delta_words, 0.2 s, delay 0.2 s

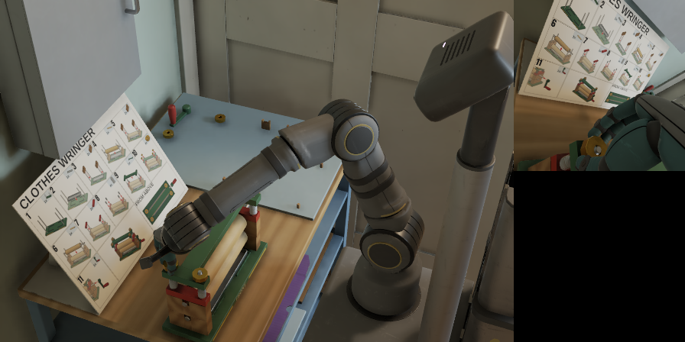R -177 1061 970, 0 100 -2, -41 1 91, 22, tips 14 23 104, 18 56 105, 4 58 105. Base. Camera 1249, -1 65 76, 100 1 0

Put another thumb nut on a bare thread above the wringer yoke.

R right 1 down 1 away 3 tipaway 1 cw 56 tipright 1 close 15t500511497i499490497m500494498 B500500500
